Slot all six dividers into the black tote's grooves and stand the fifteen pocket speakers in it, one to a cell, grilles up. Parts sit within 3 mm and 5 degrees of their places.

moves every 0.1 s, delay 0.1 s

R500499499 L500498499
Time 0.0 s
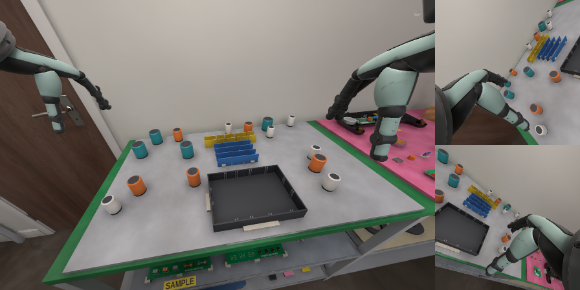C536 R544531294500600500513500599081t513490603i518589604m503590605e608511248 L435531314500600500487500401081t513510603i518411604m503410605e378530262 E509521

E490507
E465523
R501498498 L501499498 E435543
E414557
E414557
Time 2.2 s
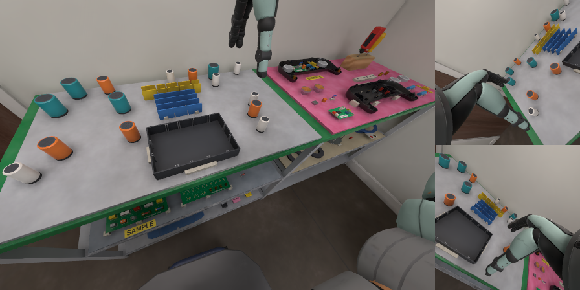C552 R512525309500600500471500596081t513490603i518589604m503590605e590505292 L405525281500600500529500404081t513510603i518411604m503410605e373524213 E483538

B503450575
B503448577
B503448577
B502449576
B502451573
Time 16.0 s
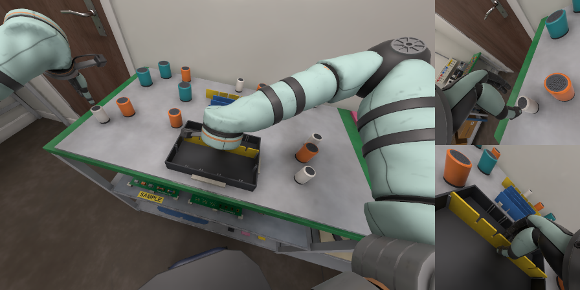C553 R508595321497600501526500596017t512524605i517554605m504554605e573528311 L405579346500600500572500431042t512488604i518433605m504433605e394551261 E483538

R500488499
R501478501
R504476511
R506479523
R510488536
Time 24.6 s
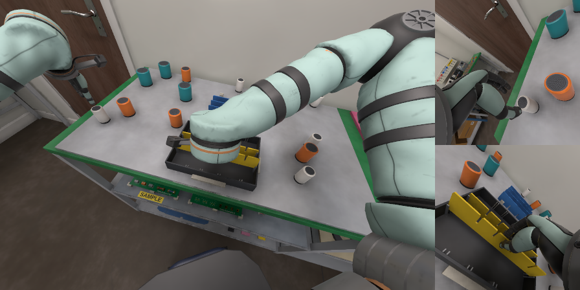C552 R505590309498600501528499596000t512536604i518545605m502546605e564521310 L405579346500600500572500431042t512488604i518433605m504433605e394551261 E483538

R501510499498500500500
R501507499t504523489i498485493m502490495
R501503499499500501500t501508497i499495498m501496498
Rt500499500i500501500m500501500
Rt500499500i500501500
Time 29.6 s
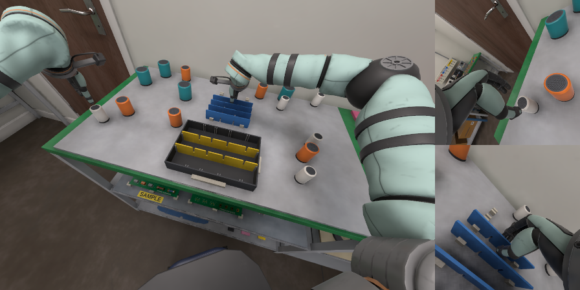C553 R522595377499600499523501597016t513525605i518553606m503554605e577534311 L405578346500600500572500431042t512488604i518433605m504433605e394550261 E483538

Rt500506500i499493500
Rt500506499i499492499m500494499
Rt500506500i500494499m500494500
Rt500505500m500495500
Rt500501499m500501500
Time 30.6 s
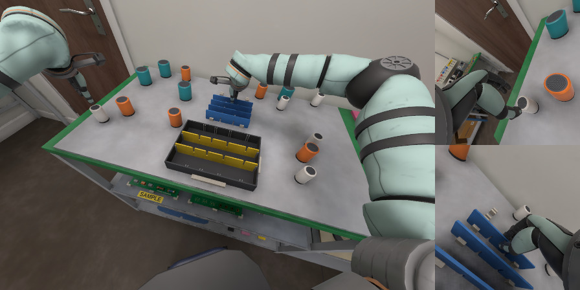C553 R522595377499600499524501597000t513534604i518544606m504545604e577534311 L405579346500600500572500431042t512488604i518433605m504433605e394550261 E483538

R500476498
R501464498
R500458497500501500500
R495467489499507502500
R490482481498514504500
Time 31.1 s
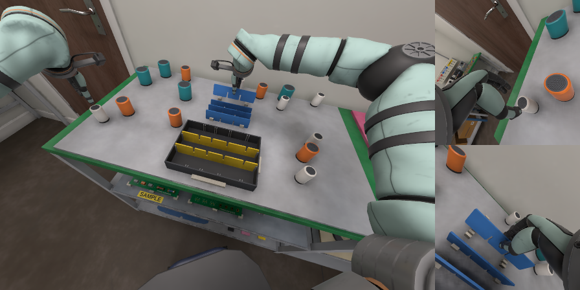C553 R522582377499600499524501597000t513535603i518544606m503545605e578528309 L405578346500600500572500431042t512488604i518433605m504433605e394550261 E483538

R488493477497517505500
R487497477496518505500
R488498477496518505500
R488498476496517505500
R488498475496517505500
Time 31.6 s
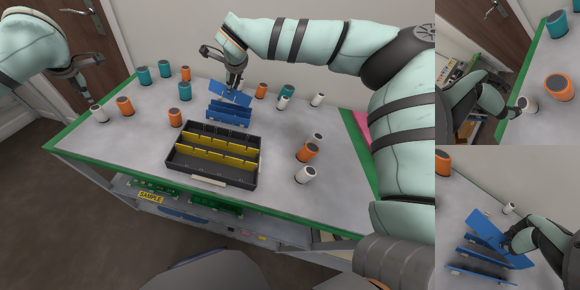C553 R516577365489599496552509585000t513535603i518544606m503545605e573523309 L405579346500600500572500431042t512488604i518433605m504433605e394550261 E483538

R488498476497517505500
R488499476497517505500
R488499476496518506500
R488499476496518506500
R488498476497517505500
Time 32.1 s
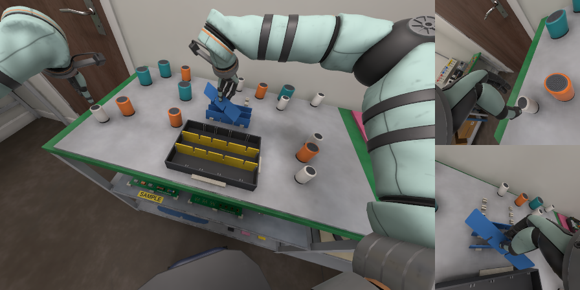C553 R508577352477597495575521562000t513535603i518544606m503545605e569522310 L405579346500600500572500431042t512488604i518433605m504433605e394550261 E483538

R488498476496517505500
R488498476496517505500e492509504
R488499476496517505500e492509504
R488500476497518506500e492509504
R488499476497517506500
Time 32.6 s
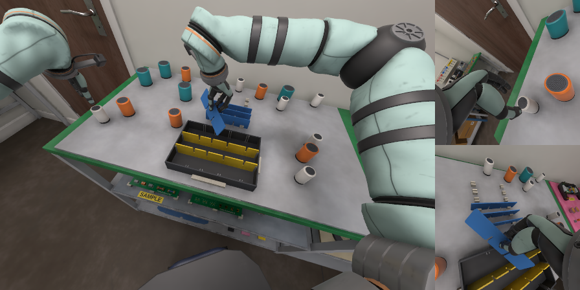C553 R501578340466594498589532533000t513535603i518544606m503545605e566525311 L405579346500600500572500431042t512488604i518433605m504433605e394551261 E483538

R488499476496517505500t504526485i497477487m501490494
R488498476496517505500
R489499475496517505500
R488499475496517506500
R489501477497517506500
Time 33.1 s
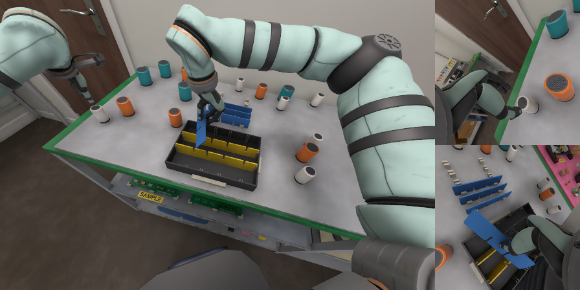C553 R494577327458590505591542501000t513534603i518543605m505545605e563529313 L405579346500600500572500431042t512488604i518433605m504433605e394550261 E483538

R491507482497514504500
R494513487498509503500
R497509493499504502500
hold
R501499498
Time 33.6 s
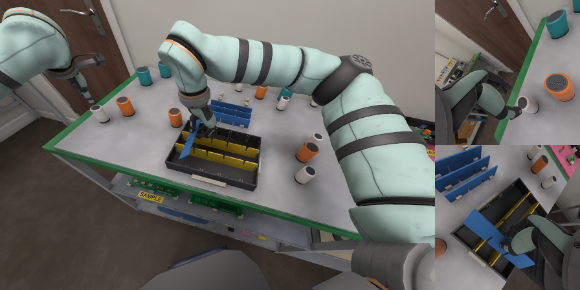C553 R490582319453588511585548480000t513534603i518543605m505545605e561536314 L405579346500600500572500431042t512488604i518433605m504433605e394550261 E483538

R501499498500500500500
Rt505527486
hold
hold
hold
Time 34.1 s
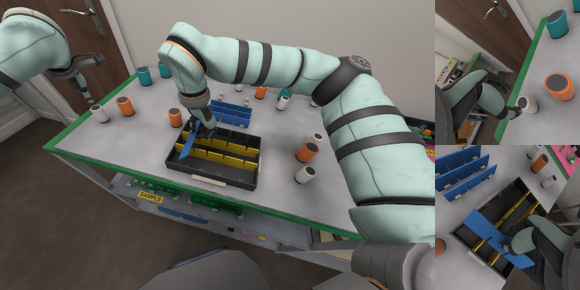C553 R490582319453588511585548480000t513534603i518543605m505545605e561537315 L405579346500600500572500431042t512488604i518433605m504433605e394550261 E483538

hold
hold
hold
R501499500
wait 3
R502501498498503495500
R505504497497505491500
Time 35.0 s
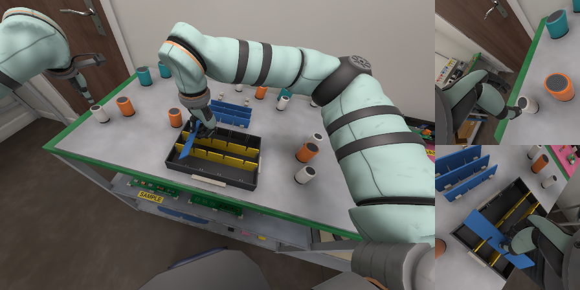C553 R490582319453588511585548480000t513534604i518543605m505545605e561537314 L405579346500600500572500431042t512488604i518433605m504433605e394550261 E483538

R509508497498503494500
R512510496499501498500
R513509496
R510506497500500499500
R502502499498500492500
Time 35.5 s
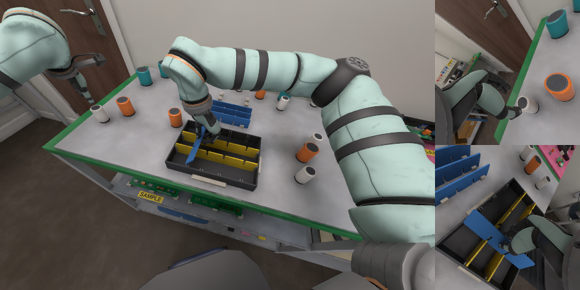C553 R495587318461592510588540474000t513534604i518543605m505545605e562538315 L405579346500600500572500431042t512488604i518433605m504433605e394550261 E483538

R495499500496500485500
R492499501496500482500
R493499502496500482500
R496499501498500489500
Rt506527486
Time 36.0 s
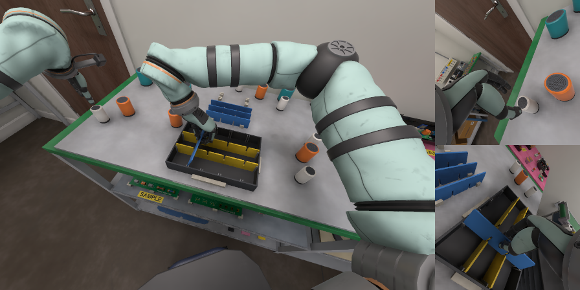C553 R493588318485599504595515472000t513534604i518543605m505544604e548531313 L405579346500600500572500431042t512488604i518433605m504433605e394550261 E483538

hold
hold
hold
R498501500498500492500
R496502501496500485500
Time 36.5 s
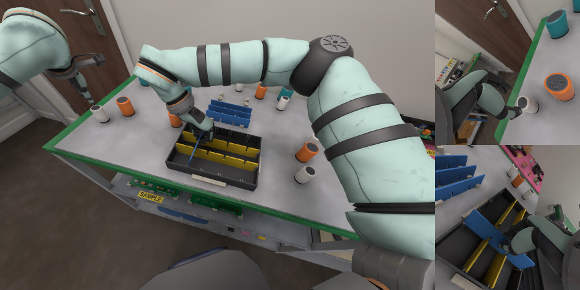C553 R493588318488599504595513472000t514534604i518543605m505544604e546530312 L405579346500600500572500431042t512488604i518433605m504433605e394550261 E483538

R495505501496500484500
R496508500497500487500
R498510500499500496500
R501511499502500505500
R503510499503500508500
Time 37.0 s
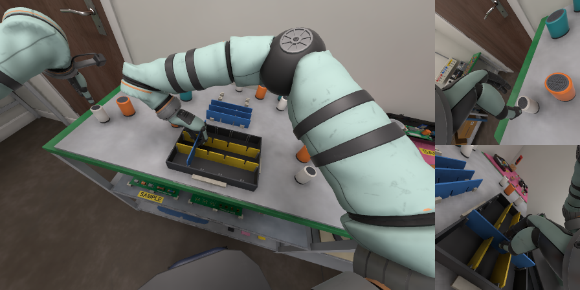C553 R492591319510599498596490472000t514534604i518543605m505544604e531528308 L405579346500600500572500431042t512488604i518433605m504433605e395550261 E483538

R503507499502500507500t504522490i498483492m499493497
R502503499501500504500t501508498i499494498m500498499
Rt500499500i500501500m500501500
Ri501501500m501501500
Rt500499500i500502500m500502500
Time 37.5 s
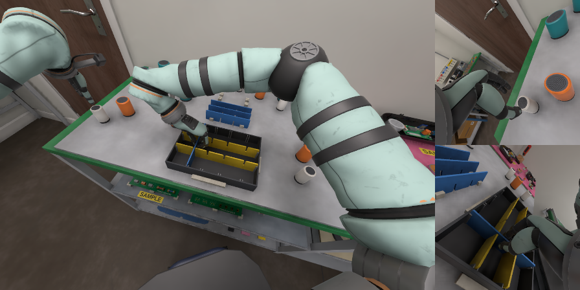C553 R491595319500600501596500472000t513532605i518544606m505545605e536532311 L405579346500600500572500431042t512488604i518433605m504433605e394550261 E483538

R501500499t500498500i500502500m500503500
Rt500495499i500509500m500506500
Rt500493499i500509499m500507500
Rt500495500i500507500m499505501
hold
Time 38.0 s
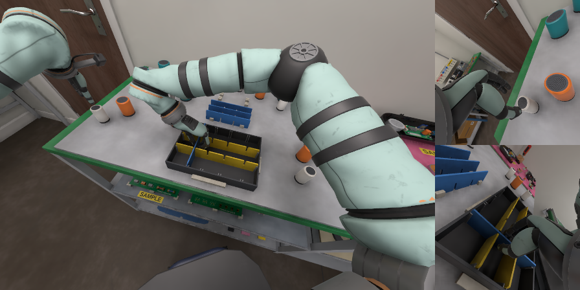C553 R491595319501600501596500472011t513528604i518551605m505551604e536532311 L405579346500600500572500431042t512488604i518433605m504433605e394550261 E483538

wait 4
Rt499500500
hold
R501496499
R501488499
R502479500500499500500
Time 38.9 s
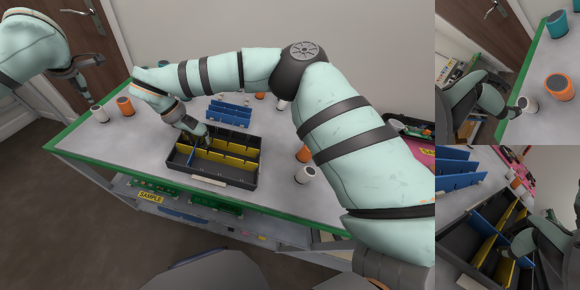C553 R491594319501600501596500472017t512525604i518554606m504553605e536532311 L405579346500600500572500431042t512488604i518433605m504433605e394550261 E483538

R505476505500495500500
R508478510500490500500
R510487514500485500500
R512495518500482500500
R513498520500482500500
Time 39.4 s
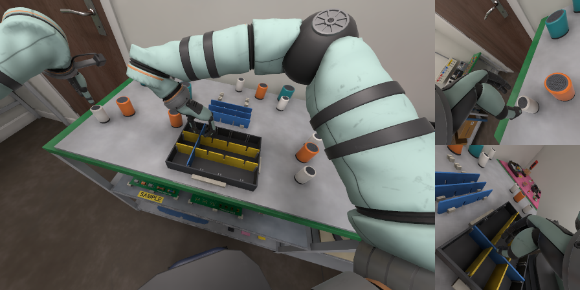C553 R495585325500600501600500493017t512525604i518554606m504553605e539521308 L405579346500600500572500431042t512488604i518433605m504433605e394550261 E483538

R513498520500481500500
R513499519500481500500
R513499518500481500500
R513498519501481500500
R513498519501482500500
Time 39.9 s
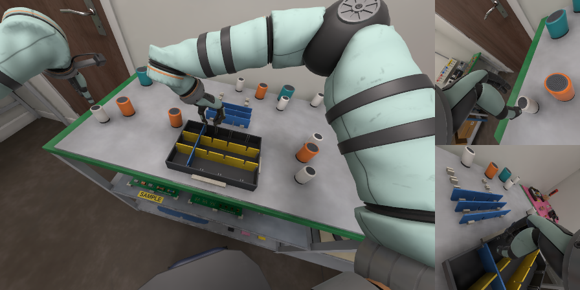C553 R501585335500600500597500526017t512525604i518554606m504553605e544518308 L405579346500600500572500431042t512488604i518433605m504433605e394550261 E483538

R513499519500482500500
R512499519500481500500
R512498519500481500500
R513498519500481500500
R513499519501481500500
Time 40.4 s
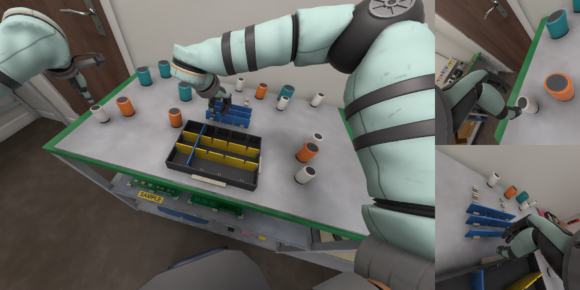C553 R507585346500600500582500558017t512525604i518554606m504553605e554517309 L405579346500600500572500431042t512488604i518433605m504433605e394550261 E483538

R513499519501481500500
R513498519500482500500
R513498519500482501500
R512499519500481501500
R512499519500481500500
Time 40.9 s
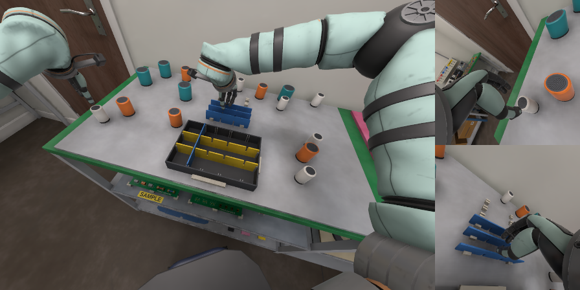C553 R514585358500600500556500583017t512525604i518554606m504553605e566518309 L405579346500600500572500431042t512488604i518433605m504433605e394550261 E483538

R513498519501482500500
R512499518501482500500
R510503515500485500500
R508507511500489500500
R504505506501494501500
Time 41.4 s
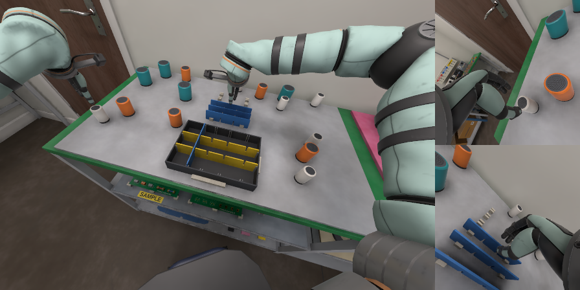C553 R520587368500600500527500596017t512525604i518554606m504553605e576521308 L405579346500600500572500431042t512488604i518433605m504433605e394550261 E483538

hold
R500498499500500500500
hold
hold
hold
R500506498
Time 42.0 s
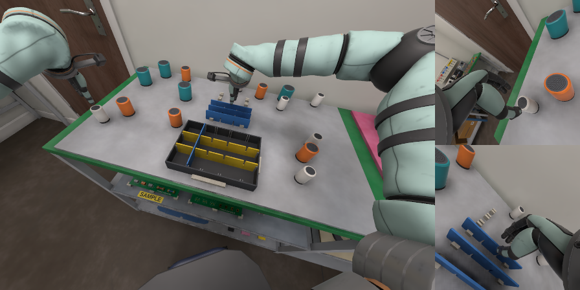C553 R520588369500600500524500597017t512525604i518554606m504553605e577523308 L405579346500600500572500431042t512488604i518433605m504433605e394550261 E483538

R500513498
R500516499
R500514499
R500508498
hold
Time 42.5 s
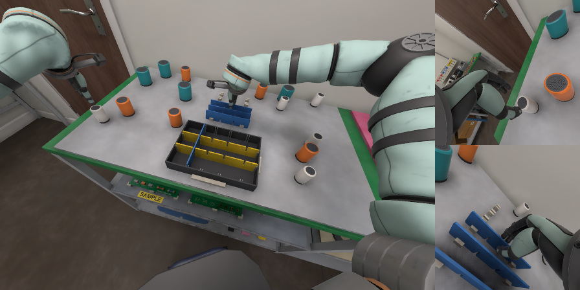C553 R520594369500600500524500597017t512525604i518554606m504553605e577526309 L405579346500600500572500431042t512488604i518433605m504433605e394550261 E483538

hold
R500498499t500502500i500496500m499497500
Rt500505500i500493500m499495500
Rm500495500
Rt500504500i499493499m500494499
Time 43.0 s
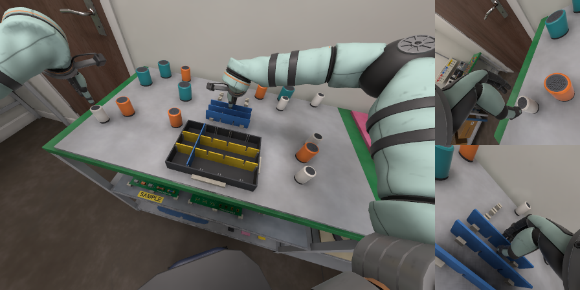C553 R520595369500600500524500597010t512527604i518550606m503550606e577527310 L405579346500600500572500431042t512488604i518433605m504433605e394550261 E483538

Rt500504500i499493499m500494499
Rt500504500m500495500
Rt500504500m500496500
Rt501505498i500496498m500499499
Rt502517493i499489495m501496497
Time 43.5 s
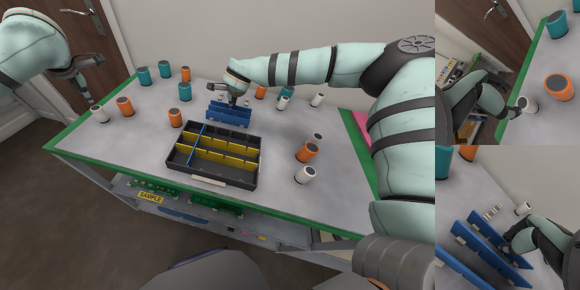C553 R520595369500600500524500597000t512531605i517544606m503544606e577527310 L405579346500600500572500431042t512488604i518433605m504433605e394550261 E483538

Rt504527486i499482491m501492495
R500496499t504529484i498481489m501491494
R500487499t504528485i499480489m500490495
R500477498
R500467496499502500500
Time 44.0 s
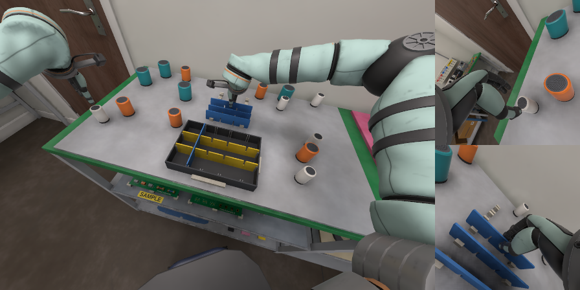C553 R520592369500600500524500597000t513533604i518543605m503543604e577526309 L405579346500600500572500431042t512488604i518433605m504433605e394550261 E483538

R498462494499504501500
R496474488498509503500
R494490482497515504500
R493498480497517505500
R492499480497517505500
